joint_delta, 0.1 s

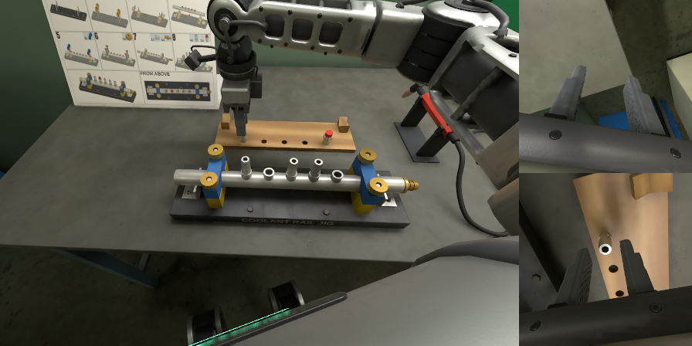R joints 87 27 -86 88 -93 93 -9, 480 -96 64, -1 0 -100, 94 -34 0, 31. L joints 115 73 -88 116 -77 109 -101, 361 331 217, 8 6 -99, -57 82 1, 41. Torso joints 321. Base. Head -17 54. Camera 110 -22 385, 57 -18 -80, -30 -95 0

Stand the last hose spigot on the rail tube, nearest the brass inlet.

R483502491501485482497500 B500500500 E500500
